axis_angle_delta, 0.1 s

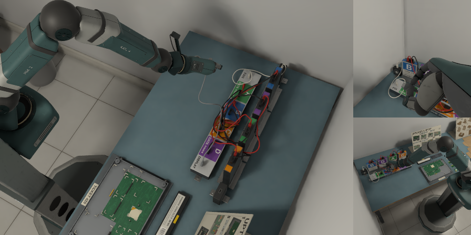R 554 -435 240, 61 7 -79, 11 -99 0, 4, tips 17 32 107, 18 59 108, 6 44 64. Base. Camera -161 -800 1431, 36 27 -89, 48 -87 -7

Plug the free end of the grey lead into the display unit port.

position: 0.5 -0.9 0.0; rotation: -0.62 0.76 -0.18 0.4; gripper: 0.0; thumb: 0.0 0.2 -0.1; index: 0.1 -0.5 -0.3; middle: 0.0 0.0 0.0
base: 0.0 0.0 0.0
